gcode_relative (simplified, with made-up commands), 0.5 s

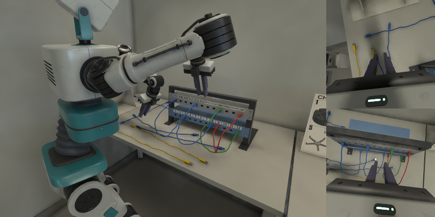R 522 -207 280, 41 11 -91, 26 -97 0, 23. L 384 125 92, -6 50 -87, 99 13 0, 23. Base. Camera -152 -754 530, 58 73 -36, 78 -62 0

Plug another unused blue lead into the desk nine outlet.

T2 G91 G1 X-22.7 Y7.8 Z-16.8 A0.1 B0.0 C5.8 S23.1
